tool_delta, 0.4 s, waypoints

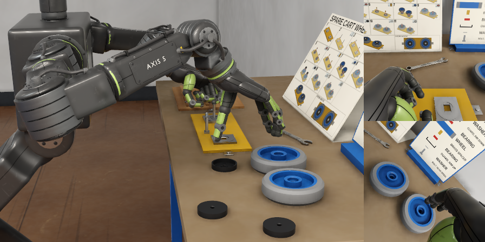R 117 380 1098, 0 100 -1, 94 0 34, 96, tips 15 -12 123, 21 106 124, 4 106 125, -13 107 122, -28 104 102. L 61 437 1457, 25 79 -56, -93 4 -36, 11, tips 18 -28 106, 17 -66 107, 7 -44 74, -10 -40 66, -22 -39 60. Base. Camera 508, -1 31 95, 100 2 0

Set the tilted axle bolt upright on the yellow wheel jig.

R500500500 L496500496490449520501t500500500i500500500m500500500l500500500 B500500500
